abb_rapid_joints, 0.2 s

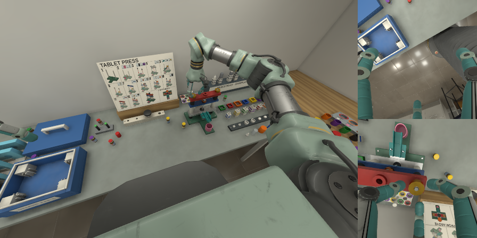R joints 86 38 -81 75 -134 118 108, 589 -273 247, -1 0 -100, 36 93 0, 47, tips 0 -33 147, 29 11 146, -24 19 147. L joints 131 67 -95 122 -111 139 -83, 328 330 451, 0 0 -100, 0 -100 0, 142, tips 0 82 147, 71 -41 147, -71 -41 147. Torso joints 471. Base. Camera 98 -23 681, 59 -20 -78, -31 -95 0
T_ROB_R: MoveAbsJ [86.1,37.7,-80.8,75.3,-134.4,118.1,108.1], vmax, fine, tool0;
T_ROB_R: g_MoveTo 46.7;
T_ROB_R: Set_thumb [0.0,-32.9,146.6];
T_ROB_R: Set_index [28.7,11.3,146.4];
T_ROB_R: Set_middle [-23.7,18.8,146.8];
T_ROB_L: MoveAbsJ [131.2,66.9,-95.3,122.3,-111.0,138.6,-82.9], vmax, fine, tool0;
T_ROB_L: g_MoveTo 142.1;
T_ROB_L: Set_thumb [0.0,82.0,146.6];
T_ROB_L: Set_index [71.1,-41.1,146.5];
T_ROB_L: Set_middle [-71.1,-41.0,146.5];
Set_torso [471.0];
Set_base [0.0,0.0,0.0];

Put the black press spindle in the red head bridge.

T_ROB_R: MoveAbsJ [88.0,37.7,-82.2,75.0,-133.2,118.3,101.5], vmax, fine, tool0;
T_ROB_R: g_MoveTo 57.7;
T_ROB_R: Set_thumb [0.0,-38.8,146.6];
T_ROB_R: Set_index [33.5,18.8,146.4];
T_ROB_R: Set_middle [-32.9,20.0,146.8];
Set_base [0.1,0.0,0.0];
